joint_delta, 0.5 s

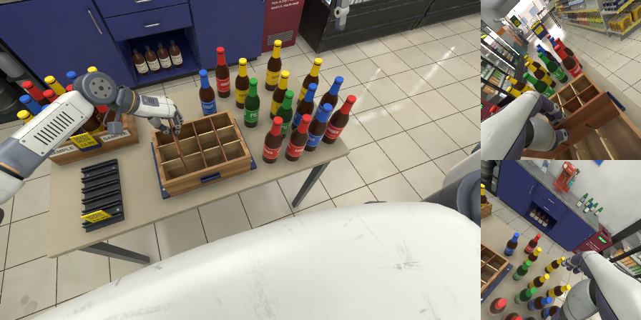R joints 87 72 -54 118 -102 93 -138, 489 -330 522, 0 0 -100, 100 0 0, 96, tips 15 -12 123, 21 106 124, 4 106 125, -13 107 122, -28 104 102. L joints 60 28 -70 80 93 -61 -50, 560 27 209, 0 -7 -100, -1 100 -7, 0, tips 15 -41 124, 24 -55 126, 7 -55 125, -10 -42 56, -22 -42 51. Torso joints 812. Base. Head -20 61. Camera 112 -23 746, 46 -17 -87, -35 -94 0

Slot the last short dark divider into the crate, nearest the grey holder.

R500500500501500500501500 L495484500458517479463500t502484494i498508497m499508497r500500500l501501500 B500500500
